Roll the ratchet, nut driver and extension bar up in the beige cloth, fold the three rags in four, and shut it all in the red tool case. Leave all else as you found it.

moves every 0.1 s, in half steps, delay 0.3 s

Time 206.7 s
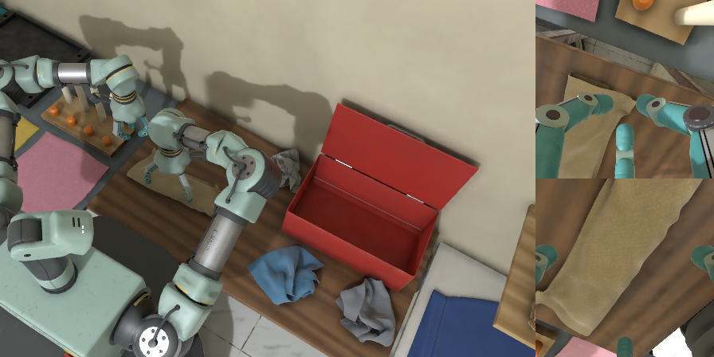C558 R463787419500600500459500409132t500426647i564537647m436537647e511705374 L431781453500600500466500594026t500521647i518490647m481490647e362728443

hold
hold
hold
R505498497
hold
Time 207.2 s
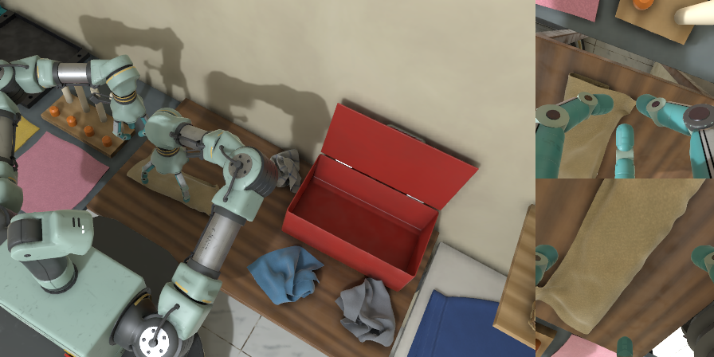C558 R462788419500600500459500409132t500426647i564537647m436537647e511705374 L431781453500600500466500594026t500521647i518490647m481490647e362728443

hold
hold
R501498497
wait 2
R501502497
R501506497
R501514497
R502524499
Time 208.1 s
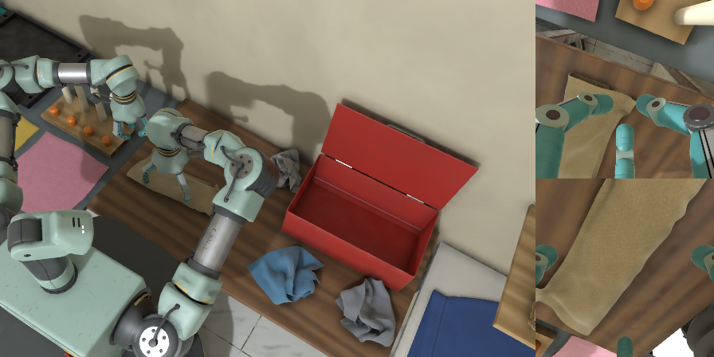C558 R462788419500600500459500409132t500426647i564537647m436537647e512706374 L431781453500600500466500594026t500521647i518490647m481490647e362728443

R502534499
R500542500
R500544500
R500546500
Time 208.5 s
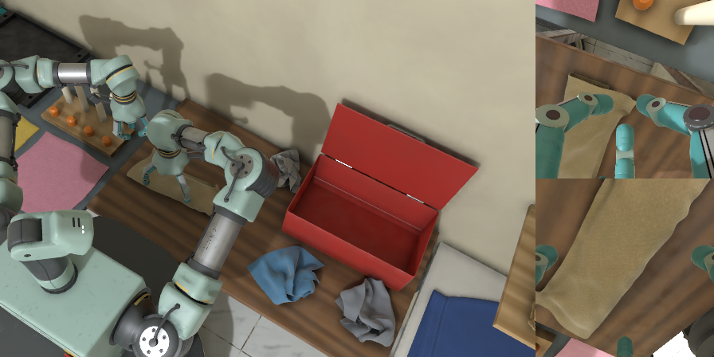C558 R462791419500600500459500409132t500426647i564537647m436537647e512708375 L431781453500600500466500594026t500521647i518490647m481490647e362728443

R502544499
R502540499
R500530500
R500520500
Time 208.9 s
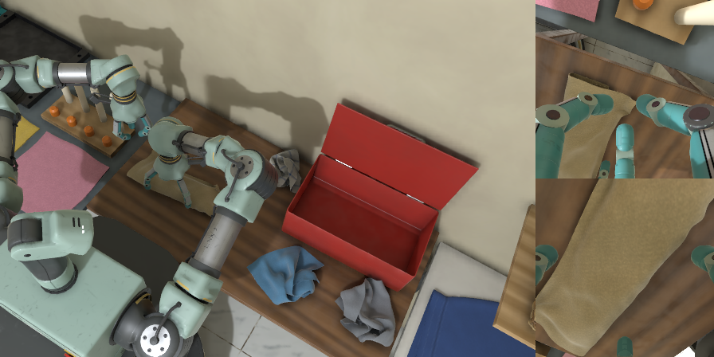C558 R462799420500600500459500409132t500426647i564537647m436537647e512714378 L431781453500600500466500594026t500521647i518490647m481490647e362728443

R500510500
R501504497
hold
hold
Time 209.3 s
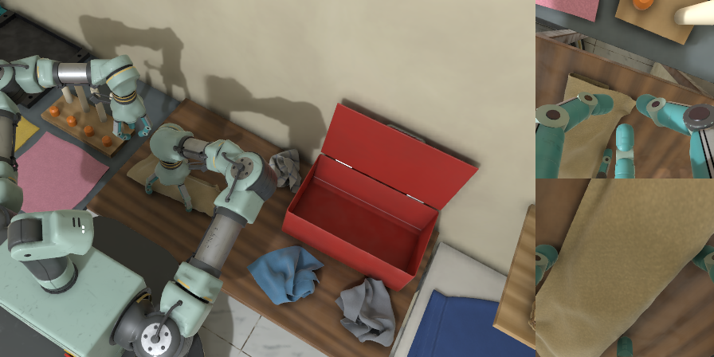C558 R462805420500600500459500409132t500426647i564537647m436537647e512718379 L431781453500600500466500594026t500521647i518490647m481490647e362728443

hold
Rt500507500i495497500m504498500
Rt500513500i489494500m509495500
Rt500512500i490494500m509495500
Ri490494500m509495500
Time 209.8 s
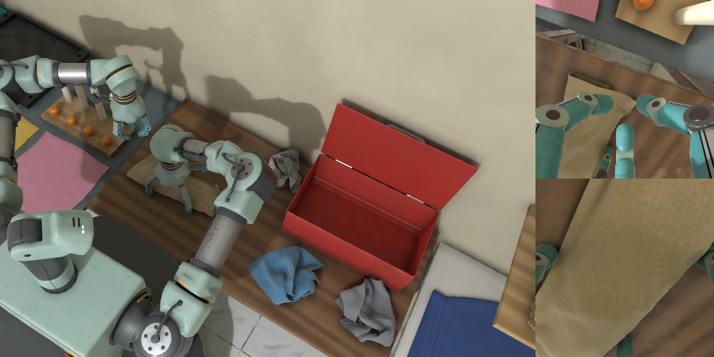C558 R462805420500600500459500409131t500426647i564537647m436537647e512718379 L431781453500600500466500594026t500521647i518490647m481490647e362728443

Rt500504499i489493500m509495499
Rt500504500i489493501m509495500
Rt500505500i489493500m510494500
Rt500507500i490493500m510494500
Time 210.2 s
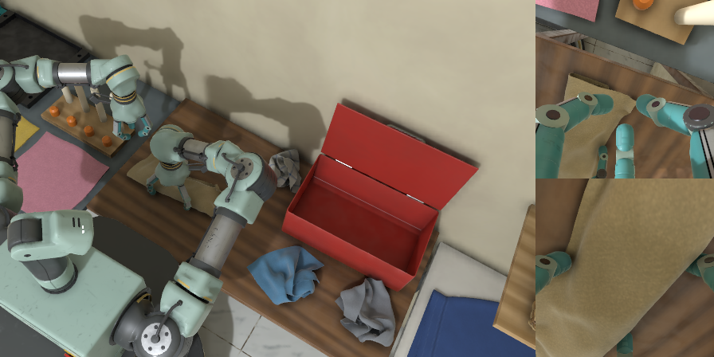C558 R462805420500600500459500409106t500439647i553531646m447531647e512718379 L431781453500600500466500594026t500521647i518490647m481490647e362728443

Rt500508500i490493500m510494500
Rt500509500i491493500m509495500
Rt500501500m504497500
Rt500501500i499497500
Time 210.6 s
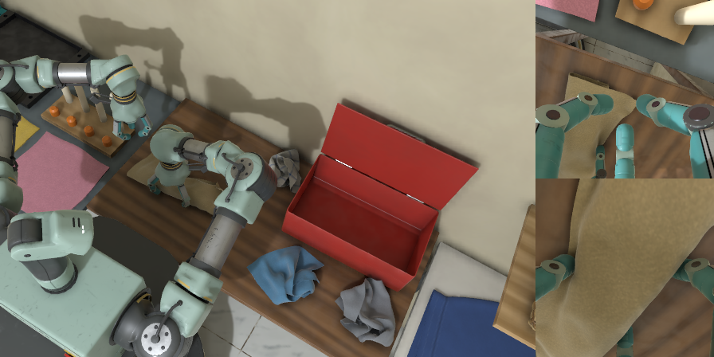C558 R462805420500600500459500409086t500444647i542526647m459524647e512718379 L431781453500600500466500594026t500521647i518490647m481490647e362728443

Rt500507499i493494498m507496498
Rt500512499i488491497m512493497
Rt500515499i485489496m514492496
Rt500515499i486488496m511493497
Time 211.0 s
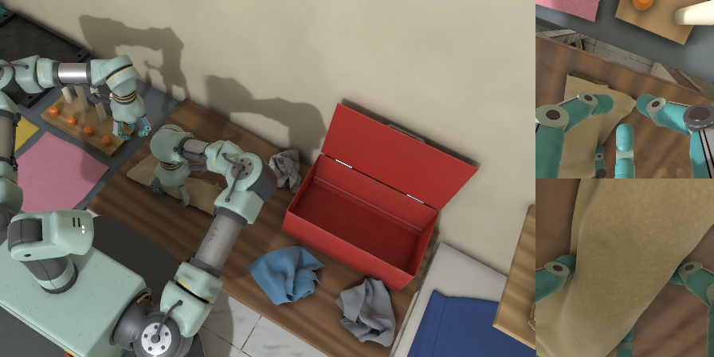C558 R462805420500600500459500409079t500444647i539525647m465520647e512718379 L431781453500600500466500594026t500521647i518490647m481490647e362728443

Rt500516499i487488497m508493498
hold
Rt500517499i489488497m505494498
Ri489488497m505493498
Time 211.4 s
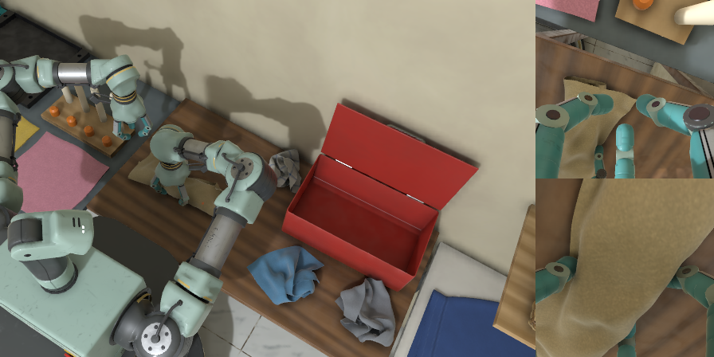C558 R462805420500600500459500409066t500446646i533524646m476517644e512718379 L431781453500600500466500594026t500521647i518490647m481490647e362728443

hold
hold
Rt500517499
hold
hold
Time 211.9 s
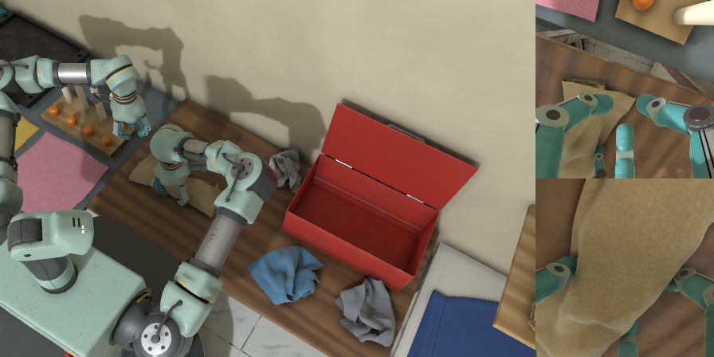C558 R462805420500600500459500409063t500446646i530524646m479516644e512718379 L431781453500600500466500594026t500521647i518490647m481490647e362728443

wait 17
Rt500521497i486485495m507491496
Rt500525496i482483493m511489494
hold
Rt500525496i484483493m509489495
Rt500526496i487484494m507489496
Rt500526496m506490496
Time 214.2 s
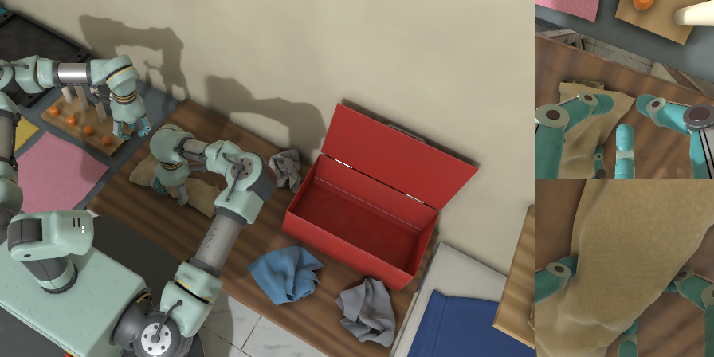C558 R462805420500600500459500409058t500447646i526523645m483516643e512718379 L431781453500600500466500594026t500521647i518490647m481490647e362728443

Ri489485495
Rt500526496m505491496
Rt500526496i490485495m505491496
R500500496t500526496m505492497
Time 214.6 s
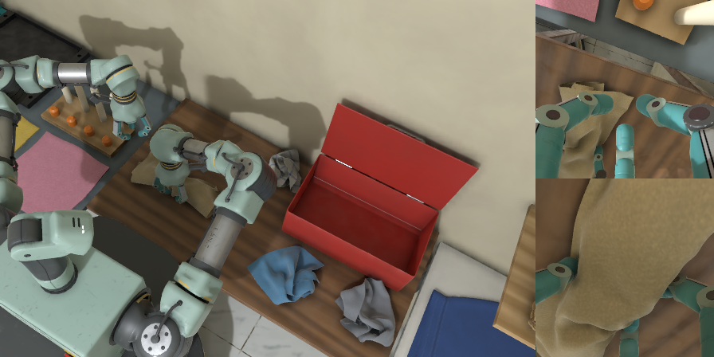C558 R463805420501600501459501409050t500448646i520521643m487513642e512717379 L431781453500600500466500594026t500521647i518490647m481490647e362728443

Rt500518496i492492497m506492498
R500498496t500518496m507492498e498500501
R501496495i495495499e498500501
R500496493t500513497i495496498m506492497e498500501
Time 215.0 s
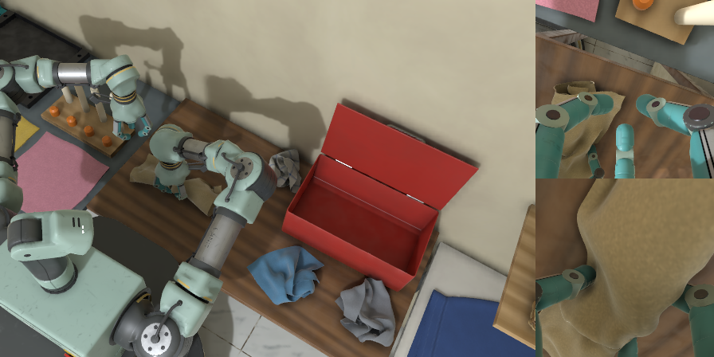C558 R462805420501600501459501409027t500463645i511509639m491510639e512717379 L431781453500600500466500594026t500521647i518490647m481490647e362728443

R500494496t500512497i492495497m508492495e500502500
R500490496m509492495
R500488496t500512497i491495496
R500484496i490495495m510491494
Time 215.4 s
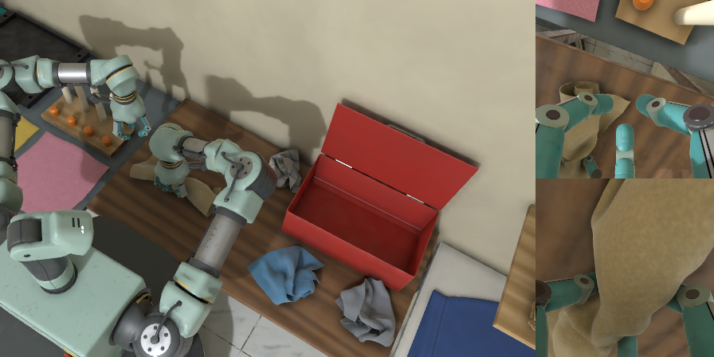C558 R462803420501600501459501409015t500474643i510505640m494506640e512716378 L431781453500600500466500594026t500521647i518490647m481490647e362728443

R501482497t500510497i492497496m508493495
R501482497t500504500i499500501m502497500
R502482499t500498501i505504503m496500503
R501484497i504503503m497500503
